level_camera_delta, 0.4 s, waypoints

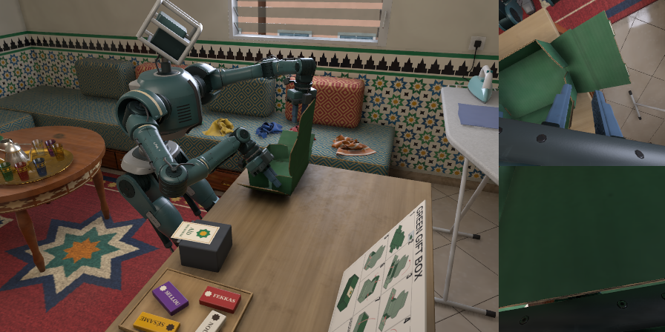R 87 684 1157, 64 71 -31, 43 0 90, 2. L 185 548 1425, -8 100 2, 88 6 48, 30. Base. Camera 725, -1 47 88, 100 2 0

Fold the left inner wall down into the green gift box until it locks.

R501502500500500500498 L511499471501496498494 B500500500
